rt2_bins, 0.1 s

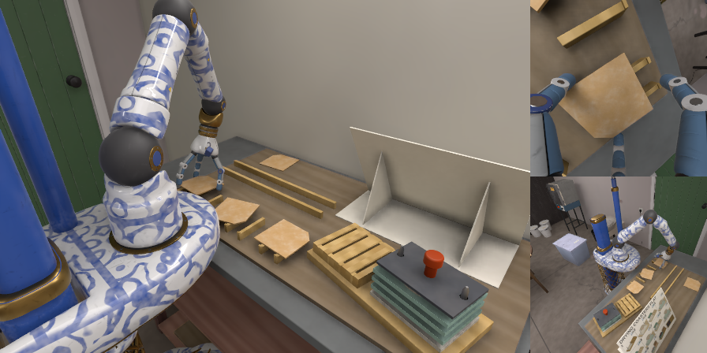R 350 256 833, -38 0 -93, -47 86 19, 127, tips 0 -72 147, 61 35 147, -62 36 147. Base. Camera -169 -596 1360, 61 64 -47, 71 -71 -4

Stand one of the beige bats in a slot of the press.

0 129 128 128 128 128 128 39 128 128 128 128 128 128 128 128 128 128 128 128
